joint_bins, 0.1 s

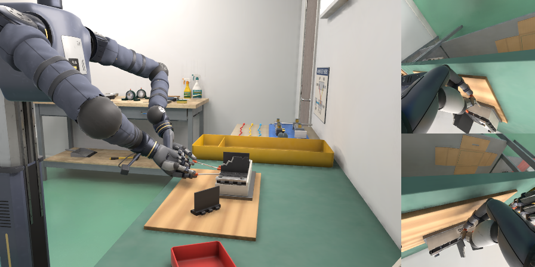R joints 55 19 -110 104 -12 -78 -22, 491 -17 47, 94 -30 -14, 12 70 -70, 0, tips 15 37 125, 16 55 126, 6 44 67, -10 41 59, -21 40 54. L joints 65 51 -114 119 0 -37 -43, 469 132 48, 93 -10 -35, 33 63 70, 0, tips 15 -37 125, 16 -56 126, 6 -44 66, -10 -42 59, -21 -40 55. Torso joints 813. Base. Camera 630 -1007 373, -11 97 -19, 99 12 1

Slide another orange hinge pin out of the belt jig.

128 128 128 128 128 128 128 0 128 125 128 128 131 128 128 128 128 128 128 128 128 128 128 128 128 128 128 128 128 128 0 128 128 128 128 128 128 128 128 128 128 128 128 128 128 128 128 128 128 128
